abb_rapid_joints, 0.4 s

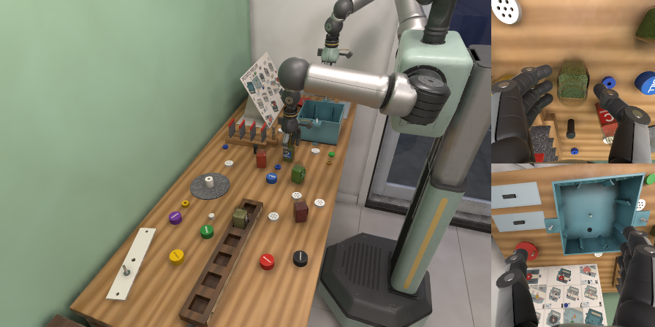R joints -18 129 24 131 -65 26 61, 400 -336 269, 1 0 -100, 0 100 0, 126, tips 0 -75 145, 23 74 147, 0 74 147, -23 74 147. L joints 100 7 -116 95 -65 8 81, 489 0 80, -1 0 -100, 10 100 0, 57, tips 0 38 145, 23 -37 147, 0 -37 147, -23 -37 146. Torso joints 785. Base. Camera 212 1126 859, 32 -73 -60, -93 -36 -5
T_ROB_R: MoveAbsJ [-18.3,128.5,23.5,130.9,-64.6,26.3,61.3], vmax, fine, tool0;
T_ROB_R: g_MoveTo 126.1;
T_ROB_R: Set_thumb [0.0,-75.3,145.1];
T_ROB_R: Set_index [23.0,73.7,146.7];
T_ROB_R: Set_middle [0.0,73.6,146.7];
T_ROB_R: Set_ring [-23.0,73.6,146.7];
T_ROB_L: MoveAbsJ [99.8,7.2,-115.7,94.6,-65.0,8.0,81.2], vmax, fine, tool0;
T_ROB_L: g_MoveTo 57.3;
T_ROB_L: Set_thumb [0.0,38.4,145.0];
T_ROB_L: Set_index [23.0,-36.9,146.9];
T_ROB_L: Set_middle [0.0,-36.6,146.7];
T_ROB_L: Set_ring [-23.0,-36.7,146.4];
Set_torso [784.7];
Set_base [0.0,0.0,0.0];

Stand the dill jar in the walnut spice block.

T_ROB_L: MoveAbsJ [99.3,7.1,-116.0,94.3,-64.7,7.4,81.0], vmax, fine, tool0;
T_ROB_L: g_MoveTo 55.3;
T_ROB_L: Set_thumb [0.0,36.4,145.0];
T_ROB_L: Set_index [23.0,-34.9,146.9];
T_ROB_L: Set_middle [0.0,-34.6,146.7];
T_ROB_L: Set_ring [-23.0,-34.7,146.4];
